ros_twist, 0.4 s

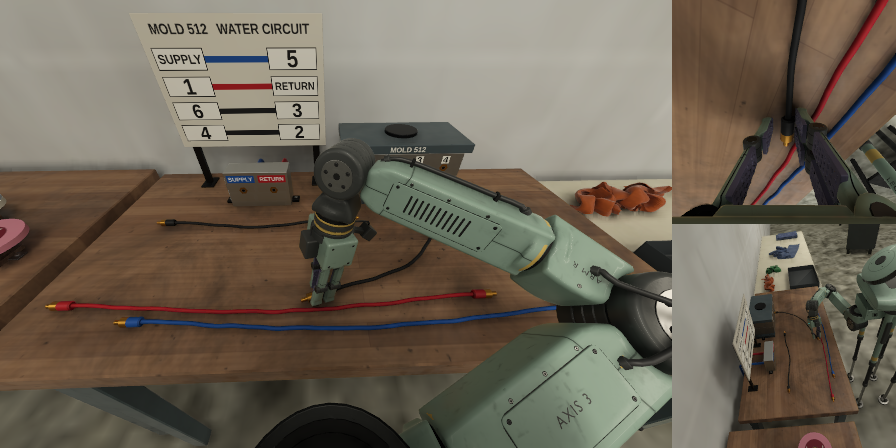R 518 19 25, -8 19 -98, -92 -38 0, 28. Base. Head -2 40. Camera 241 -3 417, 76 -3 -64, -4 -100 0

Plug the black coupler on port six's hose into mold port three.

twist: {linear: {x: 0.003, y: -0.003, z: -0.006}, angular: {x: 0.07, y: 0.02, z: 0.00}}
gripper: {position: 0.028}
cmd_vel: {linear: {x: 0.000, y: 0.000}, angular: {z: 0.000}}
head: {pan: 0.00, tilt: 0.00}
